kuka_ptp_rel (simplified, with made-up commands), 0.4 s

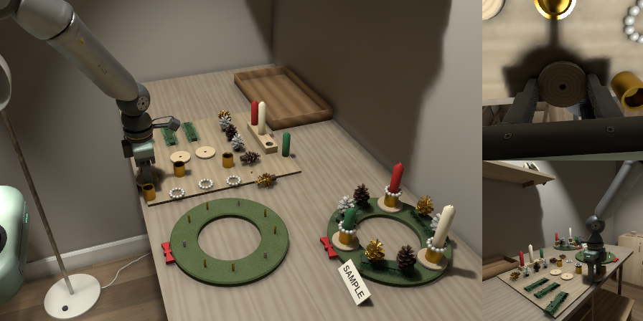R joints -9 26 13 122 -10 33 30, 436 146 909, 0 0 -100, 0 -100 0, 55. Torso joints 539. Camera 387 -767 1572, 26 78 -57, 94 -33 -1

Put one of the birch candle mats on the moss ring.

PTP_REL {A1 0.68, A2 -1.70, A3 0.53, A4 -0.24, A5 0.73, A6 1.91, A7 -0.84}
GRIP(49.0)
